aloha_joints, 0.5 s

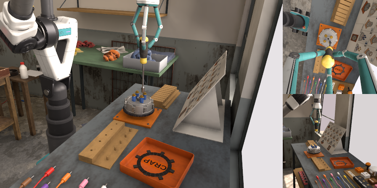R joints 140 22 -102 99 131 -93 84, 508 -22 315, 0 -4 -100, 98 -21 1, 26, tips 0 -22 199, 12 9 196, -19 9 200. Torso joints 298. Base. Camera 848 -803 482, -37 84 -40, 91 42 4
[2.437, 0.387, -1.785, 1.723, 2.284, -1.617, 1.467, 0.15, 0.000, -0.022, 0.199, 0.012, 0.009, 0.196, -0.019, 0.009, 0.200, 0.298, 0.000, 0.000, 0.000]

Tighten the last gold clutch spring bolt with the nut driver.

[2.263, 0.437, -1.531, 1.809, 2.155, -1.724, 0.321, 0.06, -0.001, -0.001, 0.193, 0.004, 0.002, 0.193, 0.005, -0.012, 0.188, 0.299, 0.000, 0.000, 0.000]
